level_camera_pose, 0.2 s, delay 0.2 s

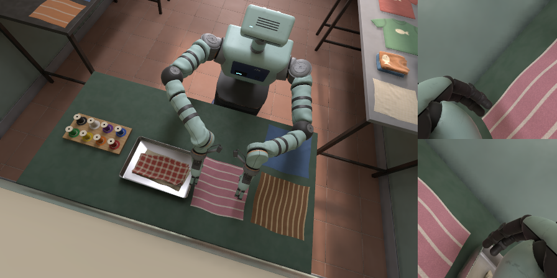R 14 879 226, -2 100 -4, -27 -4 -96, 58, tips 12 4 104, 18 74 106, 3 74 105. L 201 879 175, -1 100 -4, 27 4 96, 57, tips 12 -5 104, 18 -74 105, 4 -75 105. Base. Camera 1754, 7 91 42, 100 -8 0
R503720307498600496473496404058t500500500i500500500m500500500 L550720294499600496527504596057t500500500i500500500m500500500 B500500500

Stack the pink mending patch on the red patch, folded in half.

R503720307499600496473496404058m500501500 B500528500
